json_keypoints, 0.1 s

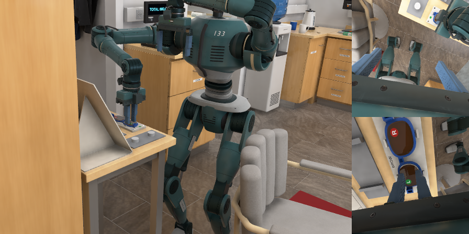R 443 -131 31, 1 -1 -100, -99 16 -1, 22. L 351 -10 305, 0 0 -100, 0 -100 0, 110. Base. Camera 1508 705 564, -80 -48 -36, -53 85 5
{"right": {"points": [442.7, -129.5, 150.5, 463.8, -134.6, 30.7, 422.8, -127.8, 30.4]}, "left": {"points": [351.1, -9.5, 424.7, 351.2, -74.7, 304.8, 351.2, 55.3, 304.7]}, "base": [0.0, 0.0, 0.000]}

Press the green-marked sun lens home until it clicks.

{"right": {"points": [443.0, -129.3, 139.0, 463.8, -134.6, 19.1, 422.8, -127.8, 18.9]}, "left": {"points": [352.1, -9.5, 424.2, 352.1, -74.7, 304.3, 352.1, 55.3, 304.1]}, "base": [-0.1, 0.0, 0.000]}
